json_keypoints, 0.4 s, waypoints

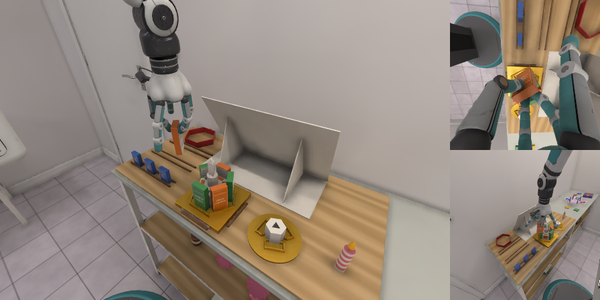R 457 -93 248, 6 4 -100, 55 -84 0, 16, tips 0 -16 146, 95 -31 143, 9 13 147, -9 13 146, -89 -29 145. Base. Camera 107 -462 497, 71 44 -55, 52 -86 -2
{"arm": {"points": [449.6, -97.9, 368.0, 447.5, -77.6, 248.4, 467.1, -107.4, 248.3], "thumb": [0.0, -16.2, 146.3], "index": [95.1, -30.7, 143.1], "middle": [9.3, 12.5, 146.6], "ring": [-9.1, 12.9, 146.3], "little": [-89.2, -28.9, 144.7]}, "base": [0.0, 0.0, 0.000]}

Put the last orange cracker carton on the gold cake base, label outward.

{"arm": {"points": [424.2, -149.0, 317.4, 428.7, -135.8, 197.7, 437.4, -154.8, 197.8], "thumb": [0.0, -7.1, 141.0], "index": [99.8, -32.2, 140.2], "middle": [7.9, 4.9, 143.4], "ring": [-7.7, 6.3, 143.4], "little": [-89.3, -28.8, 144.6]}, "base": [-0.1, -0.4, 0.000]}
